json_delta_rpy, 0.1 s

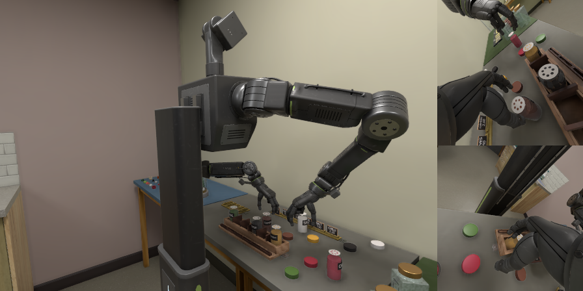R 262 -211 964, 0 1 -100, -72 70 0, 58, tips 13 4 105, 20 74 105, 5 74 106, -8 34 55, -17 33 50. L 323 23 925, 1 0 -100, -22 98 0, 58, tips 13 -4 104, 20 -75 105, 5 -75 105, -8 -34 55, -18 -32 50. Base. Camera -426 -726 1341, 55 83 -11, 83 -56 -3

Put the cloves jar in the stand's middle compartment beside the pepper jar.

{"right": {"position": {"x": 1.5, "y": -21.7, "z": -0.8}, "rotation": {"roll": -0.2, "pitch": 0.0, "yaw": 4.8}, "grip": 0.73}}
